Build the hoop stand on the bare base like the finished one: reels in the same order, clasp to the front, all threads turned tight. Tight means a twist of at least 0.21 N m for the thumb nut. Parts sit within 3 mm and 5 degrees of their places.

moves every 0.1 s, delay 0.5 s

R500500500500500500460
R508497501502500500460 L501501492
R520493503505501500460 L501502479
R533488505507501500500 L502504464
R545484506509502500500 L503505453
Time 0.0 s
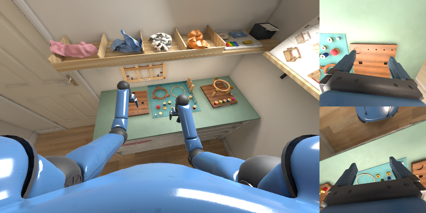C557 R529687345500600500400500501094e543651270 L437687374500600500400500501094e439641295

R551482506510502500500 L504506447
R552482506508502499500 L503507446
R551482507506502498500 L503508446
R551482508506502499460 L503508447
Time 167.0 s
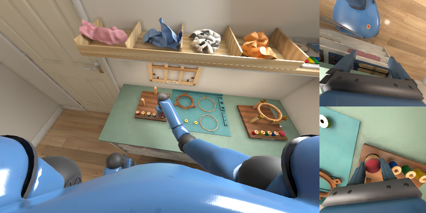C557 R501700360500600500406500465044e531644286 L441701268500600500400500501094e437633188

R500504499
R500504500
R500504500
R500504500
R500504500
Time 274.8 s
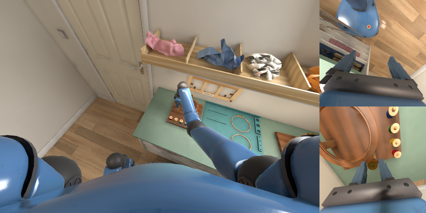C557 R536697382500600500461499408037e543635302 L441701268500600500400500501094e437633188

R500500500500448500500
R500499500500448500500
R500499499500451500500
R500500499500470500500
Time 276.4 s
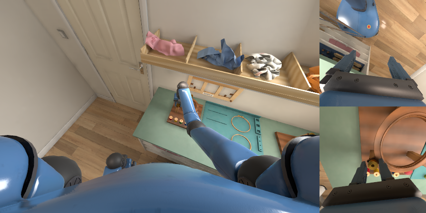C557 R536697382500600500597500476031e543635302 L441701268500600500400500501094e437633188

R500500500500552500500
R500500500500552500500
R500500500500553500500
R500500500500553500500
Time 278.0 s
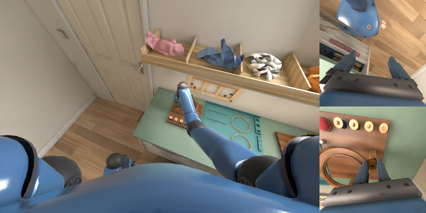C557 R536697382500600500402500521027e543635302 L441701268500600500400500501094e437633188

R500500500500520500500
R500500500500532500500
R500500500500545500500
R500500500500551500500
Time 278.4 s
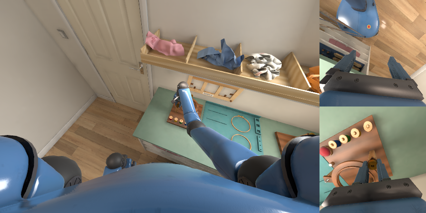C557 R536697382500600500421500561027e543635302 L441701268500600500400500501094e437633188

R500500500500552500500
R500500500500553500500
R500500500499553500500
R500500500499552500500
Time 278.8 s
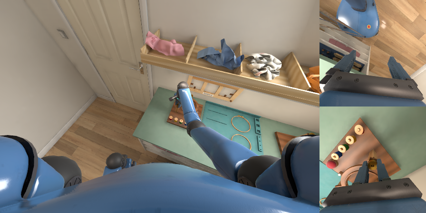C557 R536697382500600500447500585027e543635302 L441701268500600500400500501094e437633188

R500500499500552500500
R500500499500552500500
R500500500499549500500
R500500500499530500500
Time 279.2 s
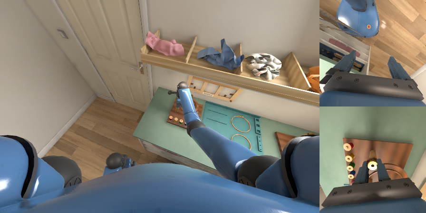C557 R536697382500600500523500597027e543635302 L441701268500600500400500501094e437633188

R500500500500510500500
R500500500500502500500
hold
hold
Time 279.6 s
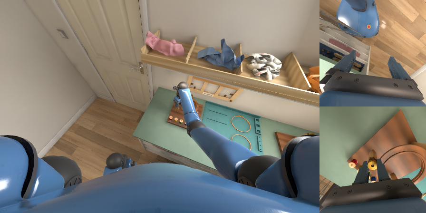C557 R536697382500600500586500552027e543635302 L441701268500600500400500501094e437633188

R500500500500498500510
R500500500500494500500
R500500500500481500500
R500500500500467500500
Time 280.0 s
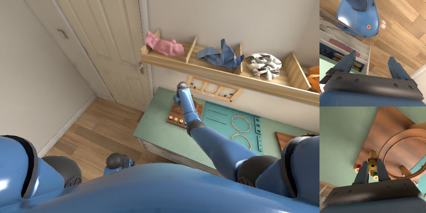C557 R536697382500600500596500527027e543635302 L441701268500600500400500501094e437633188

R500499500500456500500
R500499500500449500500
R500500500500446500500
R500500499500447501500
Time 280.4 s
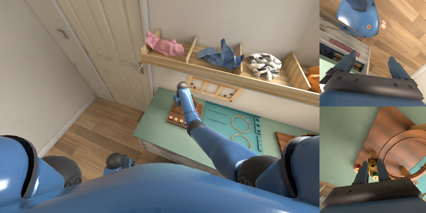C557 R536697382500600500595500531035e543635302 L441701268500600500400500501094e437633188

R500500500500447501500
R500500500500446500500
R500499500500446500500
R500499500500446500500
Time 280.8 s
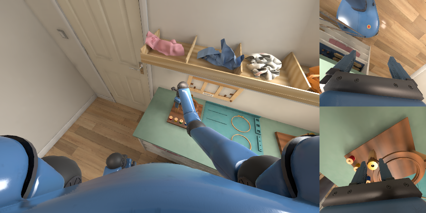C557 R536697382500600500559500581037e543635302 L441701268500600500400500501094e437633188

R500500500500446500500
R500500500500446501500
R500500500500447501500
R500500500501447500500
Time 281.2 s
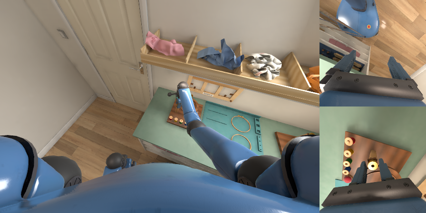C557 R536697382500600499481500598037e543635302 L441701268500600500400500501094e437633188

R500500499501446500500
R500499499500446500500
R500499500500446500500
R500500500500447500500
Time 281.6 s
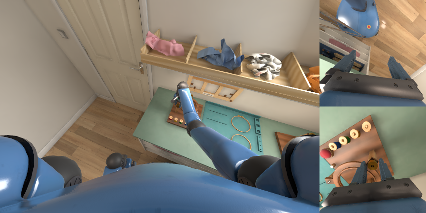C557 R536697382500600499415500553037e543635302 L441701268500600500400500501094e437633188

R500500500500447500500
R500500500500446500500
R500500500500446500500
R500500500500447500500
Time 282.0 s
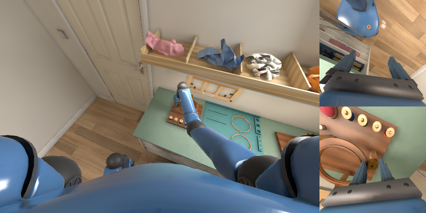C557 R536697382500600500403500475037e543635302 L441701268500600500400500501094e437633188

R500499500500446500500
R500499500501446500500
R500500500501447500500
R500500499500447500500
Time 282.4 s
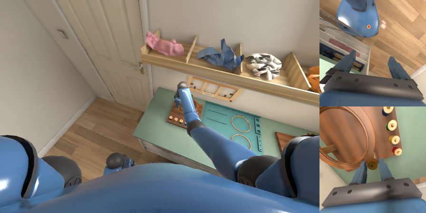C557 R536697382500600500452499412037e543635302 L441701268500600500400500501094e437633188

R500500499500446500500
R500500500500450500500
R500500500500469500500
R500499500500489500500
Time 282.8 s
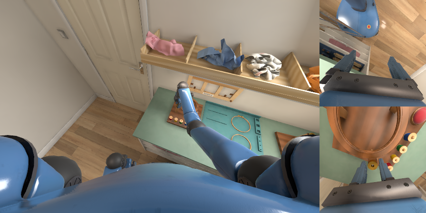C557 R536697382500600500531500405037e543635302 L441701268500600500400500501094e437633188

hold
R500500500
R500500500500500500481
R500500500500502500500
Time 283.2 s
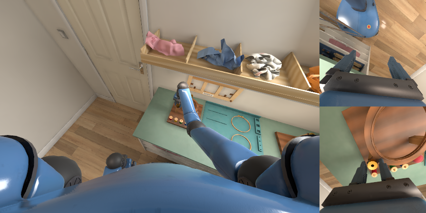C557 R536697382500600500589500455037e543635302 L441701268500600500400500501094e437633188

R500500500500506500500
R500500500500519500500
R500499500500533500500
R500500500500544500500
R500500500500550500500
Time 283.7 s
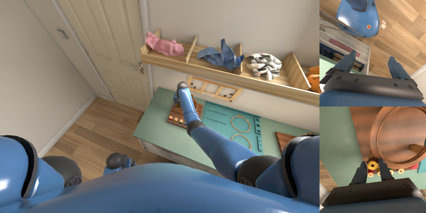C557 R536697382500600500593500464037e543635302 L441701268500600500400500501094e437633188

R500500500500552500500
R500500500500553500500
R500500500500553500500
R500500500500553500500
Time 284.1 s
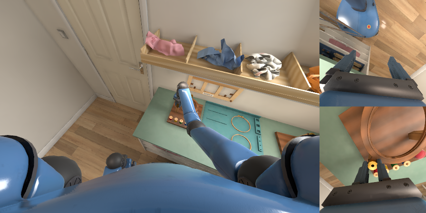C557 R536697382500600500574500433027e543635302 L441701268500600500400500501094e437633188

R500500500500553500500
R500500500500553500500
R500500500500553500500
R500500500500550500500
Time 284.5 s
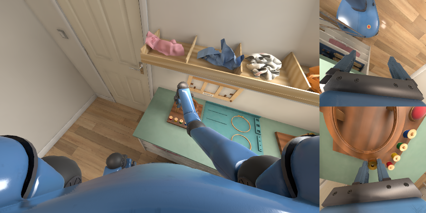C557 R536697382500600500504500400027e543635302 L441701268500600500400500501094e437633188

R500500500500538500500
R500500499500525500500
R500500499500519500500
R500500500500517500500
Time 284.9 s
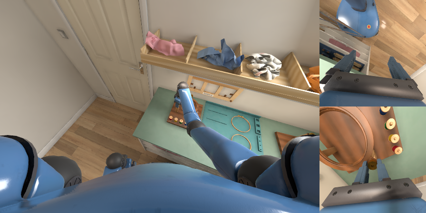C557 R536697382500600500431500428027e543635302 L441701268500600500400500501094e437633188

R500500500499517500500
R500500500500518500500
R500500499500519500500
R500500500500520500500
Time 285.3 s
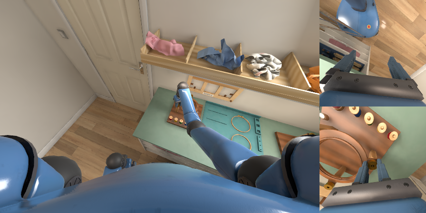C557 R536697382500600500404500472027e543635302 L441701268500600500400500501094e437633188

R500500500500520500500
R500499499500520500500
R500499499500521500500
R500500500499521500500
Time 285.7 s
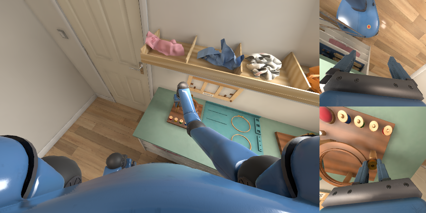C557 R536697382500600500400500499027e543635302 L441701268500600500400500501094e437633188

R500500500499521500500
R500499499500521500500
R500499499500521500500
R500499500500521500500
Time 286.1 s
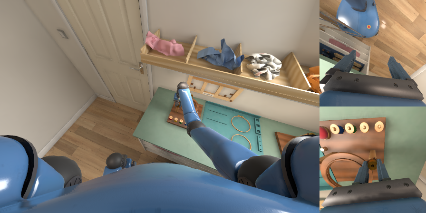C557 R536697382500600500404500530027e543635302 L441701268500600500400500501094e437633188

R500499500500521500500
R500499499500521500500
R500499499500521500500
R500499500500521500500
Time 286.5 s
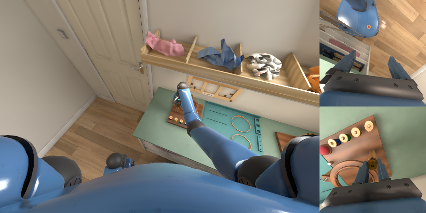C557 R536697382500600500419500558027e543635302 L441701268500600500400500501094e437633188

R500499500500521500500
R500499500500520500500
R500499500500515500500
R500500500500510500500
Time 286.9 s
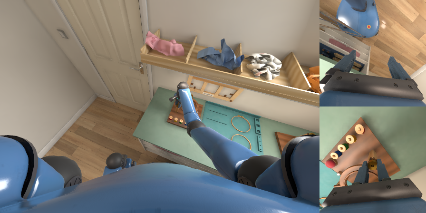C557 R536697382499600500442500581027e543635302 L441701267500600500400500501094e437633188

R500500500500508500500
R500500500500507500500
R500500500500507500500
R500500500500508500500
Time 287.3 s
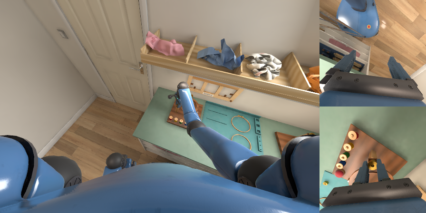C557 R536697382499600500468500595026e543635302 L441701268500600500400500501094e437633188

R500500500500498500500
hold
hold
hold
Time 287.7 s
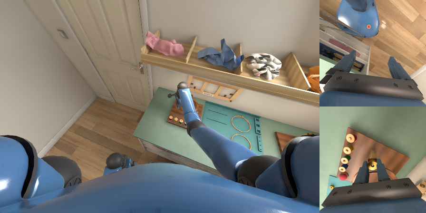C557 R536697382499600500479500598026e543635302 L441701268500600500400500501094e437633188

R500500500500499500490
R500500500500501500500
R500500500500506500500
R500500500500510500500
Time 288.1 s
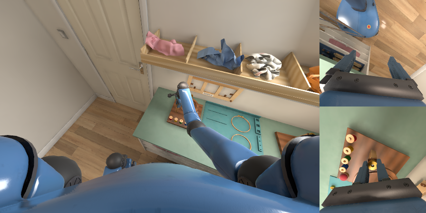C557 R536697382499600500479500598026e543635302 L441701268500600500400500501094e437633188

hold
R500500500500503500500
hold
hold
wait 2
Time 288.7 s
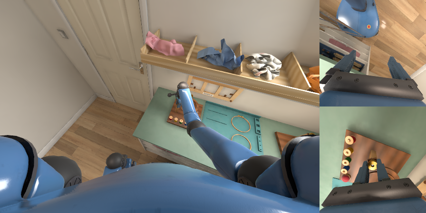C557 R536697382499600500487500599026e543635302 L441701268500600500400500501094e437633188

R500500500500501500511
hold
hold
hold
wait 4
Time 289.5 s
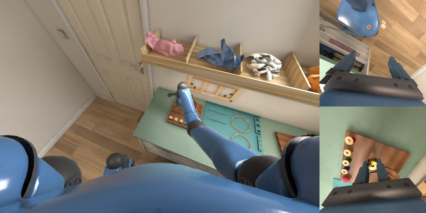C557 R536697382499600500487500599026e543635302 L441701268500600500400500501094e437633188

R501489499500500500505
R504480496500499500500
R515483484500495500500
R527490471500490500500
R534498464500488500500
R536505463500488500500
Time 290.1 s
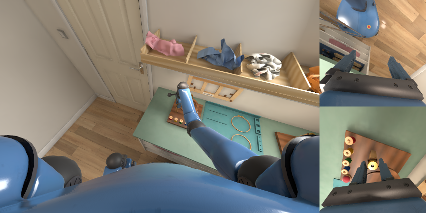C557 R536697382499600500488500599036e543635302 L441701268500600500400500501094e437633188

R536510463499487500500
R535511464499487499500
R534512464500488499500
R535512464500488500500
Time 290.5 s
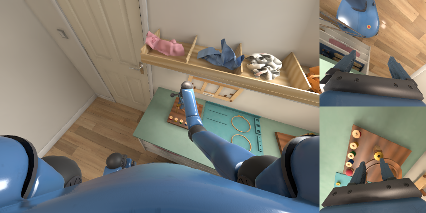C557 R543691375499600500481500598041e546640295 L442702267500600500400500501094e437633188

R535512464499488500500
R535512464499487499500
R535512464500487499500
R534512464500488500500
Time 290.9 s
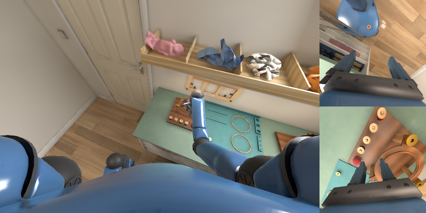C557 R558694359499600500462500593041e551648280 L441701268500600500400500501094e437633188

R533512465500488500500
R533513466500488499500
R532515467500489499500
R530518469500489499500
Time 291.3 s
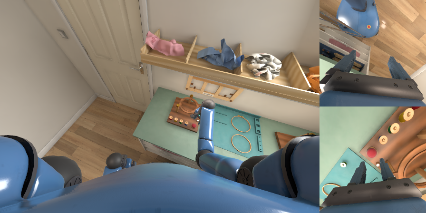C557 R573699343500600500445500584041e553652266 L441701268500600500400500501094e437633188

R524520475499491499500
R517519482499494500500
R509515490500497500500
R504510497
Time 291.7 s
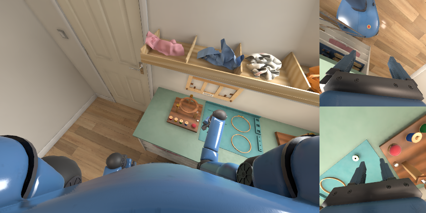C557 R588705327499600500431499572041e553654255 L441701268500600500400500501094e437633188

hold
hold
hold
R500500500
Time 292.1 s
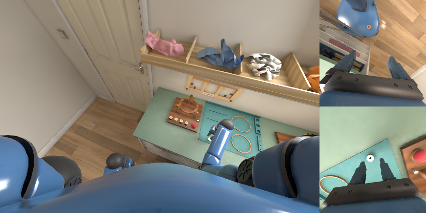C557 R599713315499600500422499562041e552654251 L441701268500600500400500501094e437633189

hold
hold
hold
R500508500500499500500
